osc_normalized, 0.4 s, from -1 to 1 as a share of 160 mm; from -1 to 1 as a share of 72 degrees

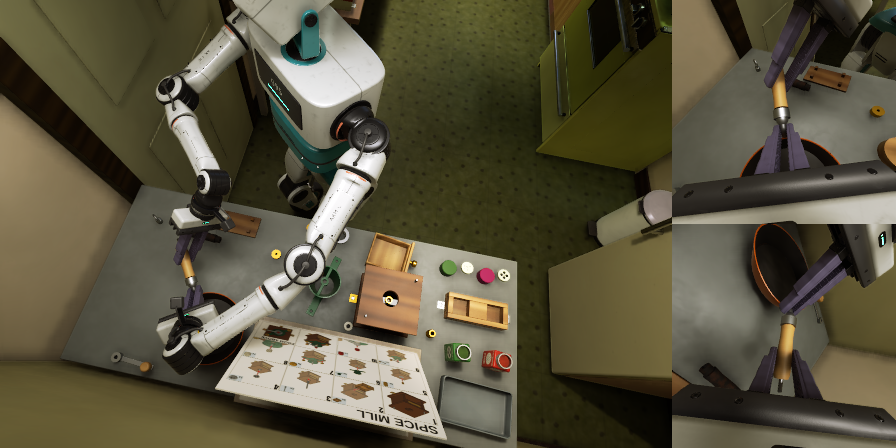R 556 132 940, 65 16 -74, 75 -2 66, 27. L 580 223 913, -16 -65 -74, -97 23 0, 11. Base. Camera 408 559 1866, -25 -28 -93, -82 57 5

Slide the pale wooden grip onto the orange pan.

[0.001, 0.002, 0.004, 0.000, 0.000, 0.000, 0.25, 0.000, 0.000, 0.000, 0.000, 0.000, 0.000, 1.00, 0.000, 0.000, 0.000]
